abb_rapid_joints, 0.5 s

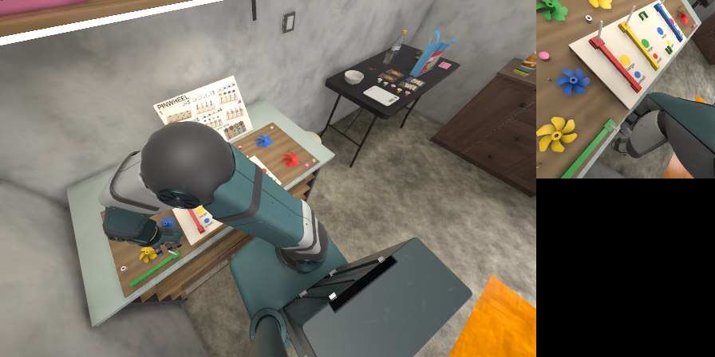R joints -57 26 115 46 137, 289 378 97, -17 51 -85, 11 -84 -53, 10, tips 15 29 125, 15 65 125, 6 44 74. Torso joints 613. Base. Camera 1 139 752, 48 -27 -84, -49 -87 0
MoveAbsJ [-57.3,25.9,114.7,46.4,136.7], vmax, fine, tool0;
g_MoveTo 10.2;
Set_thumb [15.3,29.0,124.8];
Set_index [15.2,64.7,125.5];
Set_middle [6.4,43.8,74.1];
Set_torso [612.7];
Set_base [0.0,0.0,0.0];

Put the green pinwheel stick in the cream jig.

MoveAbsJ [-56.8,29.2,115.1,42.7,135.5], vmax, fine, tool0;
Set_thumb [15.3,29.1,124.8];
Set_index [15.1,64.5,125.4];
Set_middle [6.4,43.9,74.2];
